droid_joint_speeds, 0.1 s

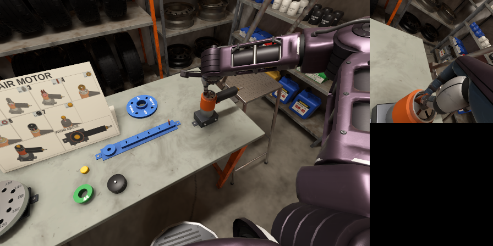R joints 111 48 -124 108 55 -68 97, 554 -229 184, 5 -3 -100, 90 -44 6, 0, tips 13 34 104, 14 46 105, 6 37 56, -8 35 50, -18 34 46. Torso joints 717. Base. Camera 123 -23 581, 59 -17 -79, -28 -96 0

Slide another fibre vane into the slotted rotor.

[-0.07, -0.04, 0.00, -0.05, -0.05, 0.03, 0.04, 1.00, 0.000, 0.000, 0.000, 0.000, 0.000, 0.000, 0.000, 0.000, 0.000, 0.000, 0.000, 0.000, 0.000, 0.000, 0.000, 0.000, 0.000, 0.000, 0.00]
